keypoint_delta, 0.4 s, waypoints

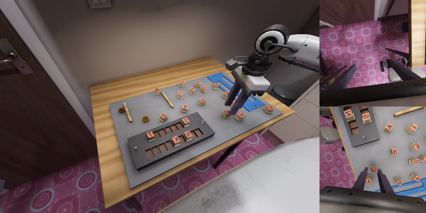R 289 384 354, -1 100 -1, 0 1 100, 38. L -418 321 34, 0 100 0, 90 0 43, 128. Base. Head -25 47. Camera 461, 0 73 68, 100 0 0

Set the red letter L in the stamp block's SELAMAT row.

R504501504500500500500500500 L500500500500500501501501501 B500500500 E501500
